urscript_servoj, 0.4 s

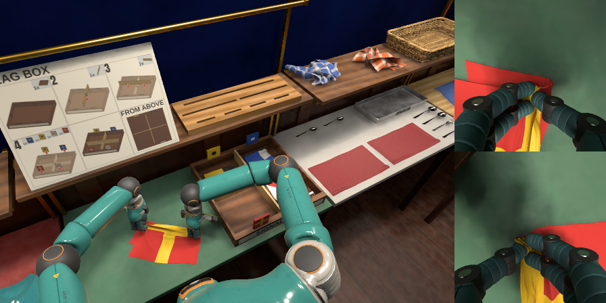R joints 89 50 -84 103 82 -74 -69, 448 -112 803, -1 0 -100, -79 61 1, 0, tips 0 -12 145, 12 3 146, -12 1 147. L joints 92 29 -79 62 85 -78 -165, 574 54 802, 0 0 -100, 80 -61 0, 0, tips 0 10 145, 12 -3 146, -12 -2 147. Torso joints 452. Base. Camera -77 63 1795, 61 -35 -71, -48 -88 2
servoj([1.5529, 0.8650, -1.4674, 1.7971, 1.4229, -1.2992, -1.1994]) # right
rq_move(255) # right
set_thumb([0.000, -0.012, 0.145]) # right
set_index([0.012, 0.003, 0.146]) # right
set_middle([-0.012, 0.001, 0.147]) # right
servoj([1.6069, 0.5022, -1.3746, 1.0734, 1.4809, -1.3593, -2.8820]) # left
rq_move(255) # left
set_thumb([0.000, 0.010, 0.145]) # left
set_index([0.012, -0.003, 0.146]) # left
set_middle([-0.012, -0.002, 0.147]) # left
set_torso([0.452])
set_base([0.000, 0.000, 0.0000])

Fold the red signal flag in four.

servoj([1.5491, 0.8674, -1.4681, 1.7883, 1.4209, -1.2953, -1.2101]) # right
set_thumb([0.000, -0.004, 0.142]) # right
set_index([0.012, -0.001, 0.144]) # right
set_middle([-0.012, -0.006, 0.144]) # right
servoj([1.6072, 0.4874, -1.3744, 1.0486, 1.4781, -1.3551, -2.8920]) # left
set_thumb([0.000, 0.002, 0.142]) # left
set_index([0.012, 0.003, 0.144]) # left
set_middle([-0.012, 0.005, 0.144]) # left
